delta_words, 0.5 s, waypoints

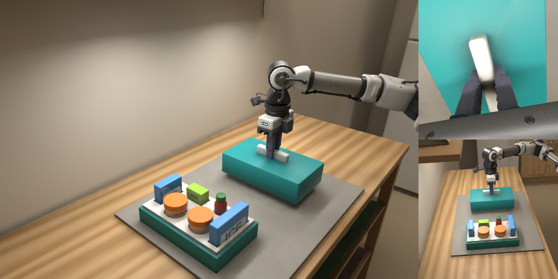R 186 442 835, 0 100 0, 67 0 75, 17. Base. Camera 1413, 0 43 90, 100 -1 0

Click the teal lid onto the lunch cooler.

R left 55 up 76 near 53 tipaway 0 close 17
